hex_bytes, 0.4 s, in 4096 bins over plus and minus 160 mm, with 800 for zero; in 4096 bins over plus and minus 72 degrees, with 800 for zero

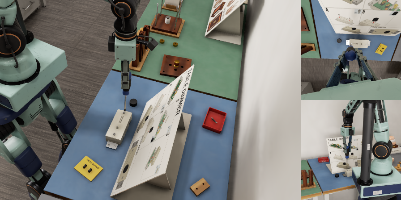R -35 676 671, 0 100 0, 3 0 -100, 31. Base. Camera 1750, 6 76 65, 100 -7 0

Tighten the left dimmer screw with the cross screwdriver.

7F47EE8058057F92B5FFF800800800
